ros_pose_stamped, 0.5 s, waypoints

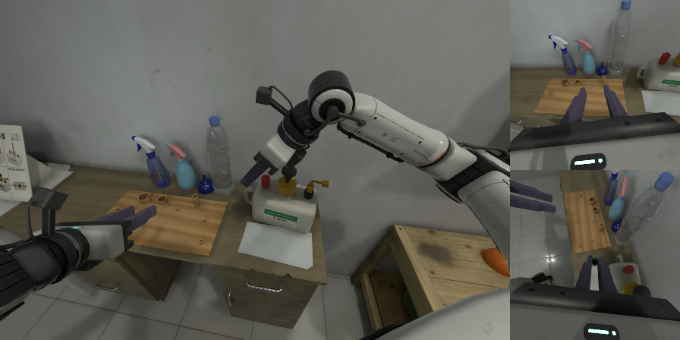R 478 -137 278, 38 39 -84, 65 -76 -5, 14. L 508 129 228, 76 -33 -56, -36 -93 6, 43. Base. Head -21 40. Camera 150 -30 594, 72 -27 -64, -35 -94 0
right_pose: {position: {x: 0.4776, y: -0.1369, z: 0.2775}, orientation: {x: -0.901, y: -0.328, z: -0.256, w: 0.121}}
right_gripper: {position: 0.0140}
left_pose: {position: {x: 0.5083, y: 0.1285, z: 0.2275}, orientation: {x: 0.871, y: -0.148, z: 0.455, w: 0.109}}
left_gripper: {position: 0.0427}
base: {forward: 0.0000, left: 0.0000, turn_left: 0.000}
head: {pan: -0.358, tilt: 0.699}

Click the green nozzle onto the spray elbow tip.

right_pose: {position: {x: 0.4501, y: -0.2393, z: 0.2821}, orientation: {x: -0.829, y: -0.331, z: -0.406, w: 0.196}}
right_gripper: {position: 0.0000}
left_pose: {position: {x: 0.5177, y: 0.0162, z: 0.2047}, orientation: {x: 0.808, y: -0.215, z: 0.518, w: 0.181}}
head: {pan: -0.357, tilt: 0.699}
